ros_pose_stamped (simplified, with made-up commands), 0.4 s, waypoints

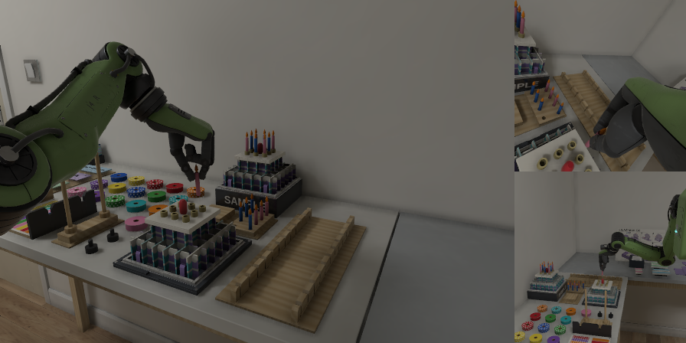R 437 -381 170, 11 -2 -99, 49 -87 7, 0, tips 15 36 124, 16 55 125, 7 44 66, -10 42 59. Base. Camera -100 -729 367, 88 37 -29, 39 -92 0
pose: {position: {x: 0.4370, y: -0.3813, z: 0.1703}, orientation: {x: 0.965, y: 0.254, z: 0.054, w: 0.022}}
gripper: {position: 0.0000}
thumb: {thumb_x: 0.0151, thumb_y: 0.0365, thumb_z: 0.1242}
index: {index_x: 0.0164, index_y: 0.0550, index_z: 0.1254}
middle: {middle_x: 0.0065, middle_y: 0.0438, middle_z: 0.0664}
ring: {ring_x: -0.0101, ring_y: 0.0420, ring_z: 0.0590}
base: {forward: 0.0000, left: 0.0000, turn_left: 0.000}

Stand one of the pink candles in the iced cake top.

pose: {position: {x: 0.4046, y: -0.3738, z: 0.1536}, orientation: {x: 0.968, y: 0.244, z: 0.052, w: 0.012}}
thumb: {thumb_x: 0.0165, thumb_y: 0.0424, thumb_z: 0.1225}
index: {index_x: 0.0171, index_y: 0.0505, index_z: 0.1239}
middle: {middle_x: 0.0065, middle_y: 0.0437, middle_z: 0.0666}
ring: {ring_x: -0.0101, ring_y: 0.0406, ring_z: 0.0601}
